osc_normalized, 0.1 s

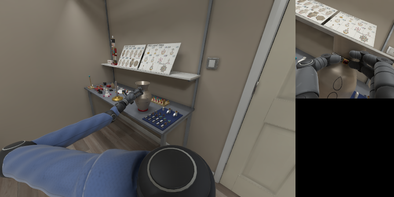R 452 -982 970, -24 -93 28, -87 33 37, 21, tips 0 -22 158, 15 21 160, -15 21 160. Base. Head -72 22. Camera 84 -93 1284, 28 -88 -38, -95 -31 0

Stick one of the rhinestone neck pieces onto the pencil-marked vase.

[-0.005, 0.003, -0.002, 0.011, -0.005, 0.013, 0.72, 0.000, 0.000, 0.000, 0.000, 0.000, 0.000, 0.000, 0.000, 0.000, 0.000, 0.000, 0.000, 0.000, 0.000]
